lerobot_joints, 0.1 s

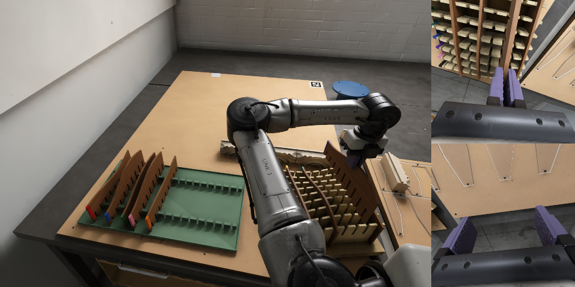R joints 83 76 -70 128 97 -102 52, 379 -360 220, 0 0 -100, 0 -100 0, 94. L joints 102 28 -90 108 -78 92 95, 461 68 247, 0 0 -100, 25 -97 0, 6. Torso joints 242. Camera -130 357 756, 75 16 -64, 20 -98 -1
{"right_j1.pos": 83.0, "right_j2.pos": 76.2, "right_j3.pos": -69.8, "right_j4.pos": 127.7, "right_j5.pos": 96.9, "right_j6.pos": -101.6, "right_j7.pos": 51.9, "right_grip.pos": 100, "left_j1.pos": 102.3, "left_j2.pos": 28.0, "left_j3.pos": -89.8, "left_j4.pos": 108.3, "left_j5.pos": -77.9, "left_j6.pos": 92.4, "left_j7.pos": 94.9, "left_grip.pos": 6, "t1.pos": 241.7}

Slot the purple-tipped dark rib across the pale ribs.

{"right_j1.pos": 83.0, "right_j2.pos": 76.2, "right_j3.pos": -69.8, "right_j4.pos": 127.7, "right_j5.pos": 96.9, "right_j6.pos": -101.6, "right_j7.pos": 51.9, "right_grip.pos": 100, "left_j1.pos": 99.5, "left_j2.pos": 28.3, "left_j3.pos": -91.5, "left_j4.pos": 109.8, "left_j5.pos": -81.2, "left_j6.pos": 90.2, "left_j7.pos": 95.7, "left_grip.pos": 0, "t1.pos": 241.6}
